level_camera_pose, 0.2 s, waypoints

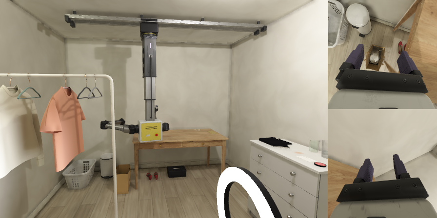R -119 265 2760, 31 -21 93, 18 -94 -28, 51. L -653 581 2595, -15 78 60, 97 0 24, 85. Base. Camera 1498, 0 10 99, 100 0 0
R470566940531479593518406472051 L337645899485578560597500524085 B500500500

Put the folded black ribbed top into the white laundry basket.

L337633902483577561596500526085
